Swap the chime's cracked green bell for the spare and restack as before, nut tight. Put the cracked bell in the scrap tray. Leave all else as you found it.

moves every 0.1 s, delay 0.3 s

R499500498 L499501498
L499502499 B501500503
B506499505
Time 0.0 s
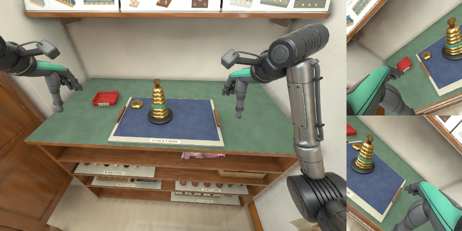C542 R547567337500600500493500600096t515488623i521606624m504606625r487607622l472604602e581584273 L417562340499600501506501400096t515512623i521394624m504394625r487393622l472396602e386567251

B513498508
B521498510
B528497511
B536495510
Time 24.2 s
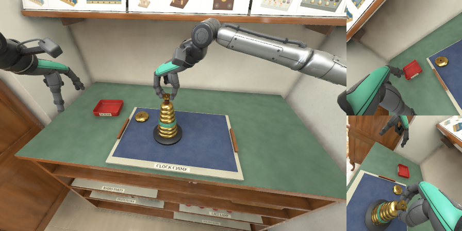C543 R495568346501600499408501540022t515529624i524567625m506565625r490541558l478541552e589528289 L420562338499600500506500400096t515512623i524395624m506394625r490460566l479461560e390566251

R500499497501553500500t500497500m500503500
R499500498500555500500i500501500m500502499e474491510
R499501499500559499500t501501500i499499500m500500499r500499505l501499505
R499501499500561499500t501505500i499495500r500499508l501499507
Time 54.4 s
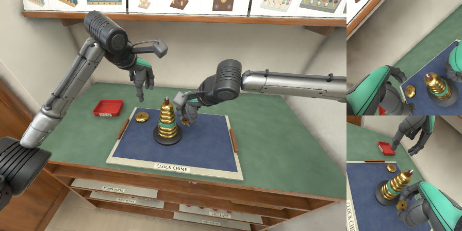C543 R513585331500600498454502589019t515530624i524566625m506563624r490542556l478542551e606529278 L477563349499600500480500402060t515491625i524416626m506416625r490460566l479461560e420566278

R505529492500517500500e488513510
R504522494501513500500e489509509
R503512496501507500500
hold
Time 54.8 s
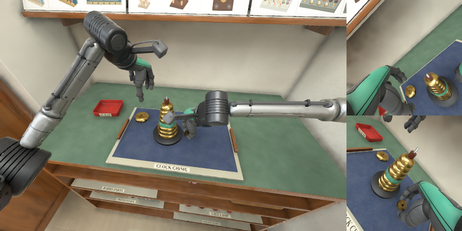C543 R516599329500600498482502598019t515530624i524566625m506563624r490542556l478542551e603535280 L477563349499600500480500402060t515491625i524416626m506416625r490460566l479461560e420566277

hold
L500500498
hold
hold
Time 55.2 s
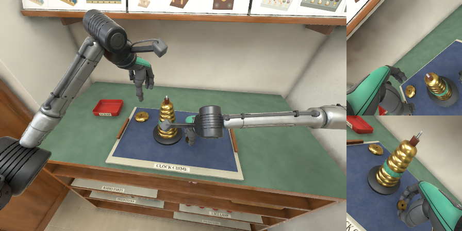C543 R517604327500600499494501600019t515530624i524566625m506563624r490542556l478542551e602537281 L477563348500600500480500402060t515491625i524416626m506416625r490460566l479461560e420566277

hold
L500501497
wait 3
R500511498t501514496r500501500 L509508498500501499500
R500521498500501499500 L518516498
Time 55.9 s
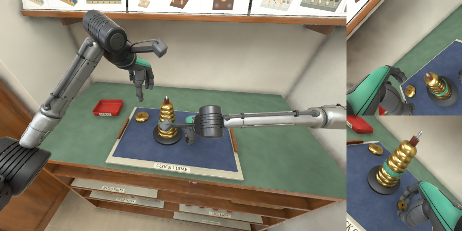C543 R517604327500600498493502600019t515530624i524566625m506563624r490542556l478542551e602537281 L477563348500600500480500402060t515491625i524416626m506416625r490460566l479461560e420566277

R501526498t501512497i498491498 L525523497
R501523499 L527523497
R500518499i498492498m500495498 L526521496500500499500
R499512498 L524516496
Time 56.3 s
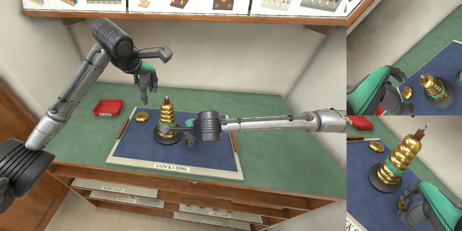C543 R517609327501600498494502600019t515530624i524565625m506563624r490543556l478542551e601539282 L482567348500600500480500402060t515491625i524416626m506416625r490460566l479461560e421567277

R500505498i499493498 L521511495
L519508494
L512504496
hold
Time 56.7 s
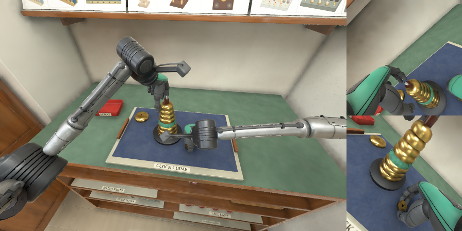C543 R517615327501600499494501600020t515529624i523565625m506563624r490543556l478542551e600542283 L492575348501600500480500402060t515491625i524416626m506416625r490460566l479461560e427571277

hold
L500500498
hold
Rt503520494i498489497m499492497l500500501 Lt500495500i500505500m500506500
R500501498t504528489i498485495m499489495 Lt500490500i500511500m500511500
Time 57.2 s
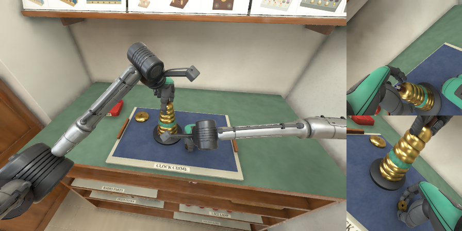C543 R517615327501600499494501600020t515529624i524565625m506563624r490543556l478542551e600542282 L496576347501600500480500402060t515491625i524416626m506416625r490460566l479461560e430572278

Rt502514496i499493498m500494498 Lt500489500i500512500m500512500
Rt500499500i501500500m501500500l500500499 Lt500490500i500505500m500505500
Rt500498500i500501500m501501500 Lt500496500i500500499m500499500
Rt500498500i500502500m500502500 Lt500491498i499506499m500506498r500500499l500500499
Rt500498500i499502500m500503500 Lt501479494i499513497m500512496r500500497l500500497
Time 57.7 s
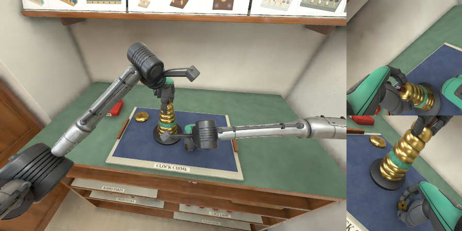C543 R517615327501600499494502600019t515530624i524565625m506563624r490543556l478542551e600542282 L496576347501600500480500402044t515483625i524424626m506424626r490460566l479461560e430572278

Rt500497500i500503500m500503500 Lt503470491i498519496m499518494
Rt500493500i500507500m500508501r500498503l501500501 Li498517496m499516495r500500497
Ri500508500r500497504l501498505 Lt503470491i498518496m499517495r500500497l501499497
Ri500508500m500506501r500498507l501497505
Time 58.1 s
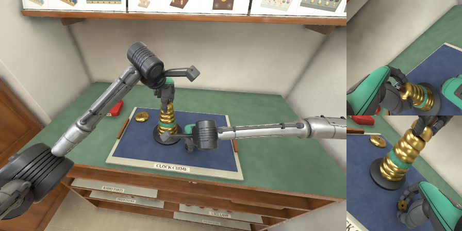C543 R517615327501600498494502600024t514527624i524567625m506565624r490543556l477542550e600542282 L496576347501600500480500402040t515480624i524425625m506425625r490460565l479461559e430572278

Ri499506500l501498506 Lr500500497
Rr500499503 Lr500500497l500500498
Ri500499500r500500502l500500503
Rr500500502l500500502 Lm501516495r500499497l500500498
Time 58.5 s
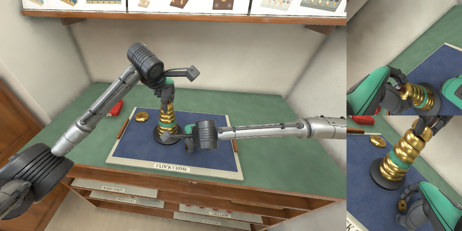C543 R517615327501600498494502600038t514521624i524574625m506573625r490540560l478540554e600542282 L496576347501600500480500402038t515480624i525427625m505426625r490460561l479460555e430572278

Ri500497500
Ri500498500r500500502l501500501 Lt502472492i497516497m501515496l500499498
hold
Lt502473492i497515496r500499499
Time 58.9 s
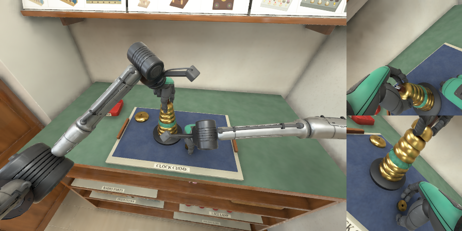C543 R517615327501600498494502600040t514520624i524576625m507574625r490540565l478539559e600542282 L496576347501600500480500402038t515480624i525427625m506426625r490459558l479460553e430572278

L500499498t502475494i498515497m500514496l500499499
L500492498t502477494i498514497m500513496
R500497498 L500483498t501478494i498513497m500512496r499499499
R500484498e498491502 L500476498t501479495e506483510
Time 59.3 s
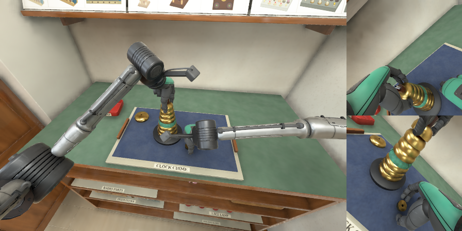C543 R517615327501600498494502600039t514520624i524574625m507574625r490540566l479539559e600542282 L496576347501600500480500402039t515480624i524427626m506426626r490458557l478459551e430572278

R500468499500499500500t501497500i500503500m500504500e500484501 L499473498
R498454504500498501500t501491500i500509500m500509500e500479501 L495469498500499500500t502475494i497514497m500513496
R496447510499496502500t501487500i500513500m500513500 L487467498500498500500t502472492i497515496m500514495
R492446519499492503500 L471470497500497500500t503470491
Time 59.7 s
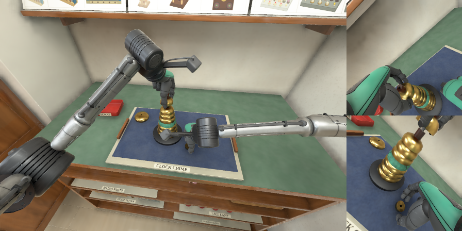C543 R517611327501600498494502600039t514520624i524574625m507574625r490540566l479539559e600541282 L496569347501600500480500402039t515481624i525427625m506426625r490457556l478458550e430569279

R489448526499489504500 L455477497500495500500
R486453533499487505500 L444487496499494500500t503469491i498516496m500514496
R485459536499487506500e485490510 L441496495499494500500
R486472535500490505500e482494512 L444510495499493500500
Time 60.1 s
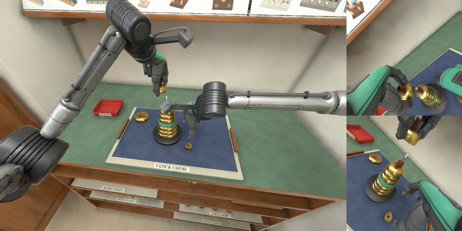C543 R515591333498600498486502599063t515508624i524587625m507586625r490540566l479539559e602532281 L488557346501600500483501402039t515481624i524427625m506427625r490457556l478458550e429563282

R489485529500493504500 L448523496500492500500
R494496517500496502500 L453535496500493501500t502472492i498515497
R498500505 L457541496499494501500
L460544496499494501500t502473493i498514497m500513496
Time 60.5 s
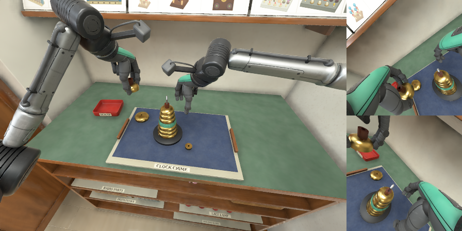C543 R509576348492600495471502596065t515507624i524587625m507587625r490540566l479539559e599527283 L465557345502600500492500400039t515481624i524427625m506426625r490457556l478458550e416564276

L462544496500494500500
L468538496500494500500t502475494i497513497m500512497
L476529496500496500500t502476494
L487516497t502477494
